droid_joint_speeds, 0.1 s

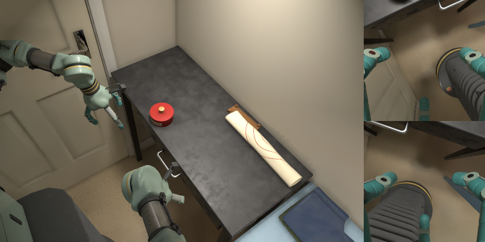R joints 123 27 -114 117 -101 73 -13, 466 -70 923, 24 12 -96, -18 -97 -17, 89, tips 0 -52 147, 45 26 146, -45 27 147. L joints 130 57 -117 115 -101 91 -56, 463 279 962, 20 -11 -97, 12 -98 14, 109, tips 0 63 147, 54 -31 147, -54 -31 147. Torso joints 230. Base. Camera 336 -356 1732, 34 50 -80, 84 -55 2

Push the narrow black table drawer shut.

[0.10, 0.17, 0.00, -0.01, 0.13, 0.08, -0.37, 0.31, 0.000, -0.015, 0.000, 0.011, 0.007, 0.000, -0.015, 0.003, 0.000, 0.00, 0.00, 0.00, 0.00, 0.00, 0.00, 0.00, 0.23, 0.000, 0.000, 0.000, 0.000, 0.000, 0.000, 0.000, 0.000, 0.000, 0.000, 0.000, 0.000, 0.00]
